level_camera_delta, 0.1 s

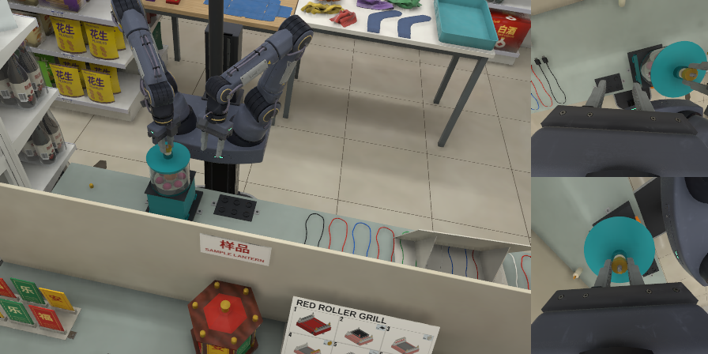R -254 1125 1150, 1 100 -1, 57 0 82, 27. L -95 1074 1095, -10 98 -18, -87 0 49, 48. Base. Camera 1457, 6 74 68, 100 -8 0

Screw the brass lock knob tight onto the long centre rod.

R501499500500534500473 L500500500 B500500500
